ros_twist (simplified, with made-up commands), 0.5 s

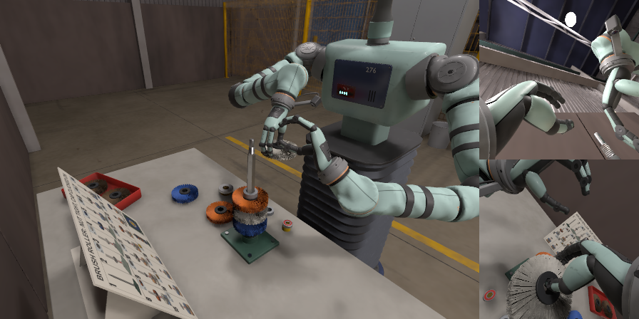R 455 -9 283, 1 4 -100, 98 21 2, 31, tips 13 18 104, 20 62 105, 6 62 105. L 509 74 369, 37 -93 0, 1 0 -100, 32, tips 13 -17 104, 20 -62 105, 6 -62 105. Base. Camera 914 438 585, -54 -70 -46, -79 61 0

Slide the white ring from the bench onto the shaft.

right_twist: {linear: {x: 0.092, y: -0.097, z: 0.154}, angular: {x: -0.06, y: 0.03, z: -0.35}}
right_gripper: {position: 0.016}
right_thumb: {thumb_x: 0.000, thumb_y: 0.000, thumb_z: 0.000}
right_index: {index_x: 0.000, index_y: 0.000, index_z: 0.000}
right_middle: {middle_x: 0.000, middle_y: 0.000, middle_z: 0.000}
left_twist: {linear: {x: -0.001, y: -0.006, z: -0.004}, angular: {x: 0.00, y: 0.00, z: 0.00}}
left_gripper: {position: 0.032}
left_thumb: {thumb_x: 0.000, thumb_y: 0.000, thumb_z: 0.000}
left_index: {index_x: 0.000, index_y: 0.000, index_z: 0.000}
left_middle: {middle_x: 0.000, middle_y: 0.000, middle_z: 0.000}
cmd_vel: {linear: {x: 0.000, y: 0.000}, angular: {z: 0.000}}
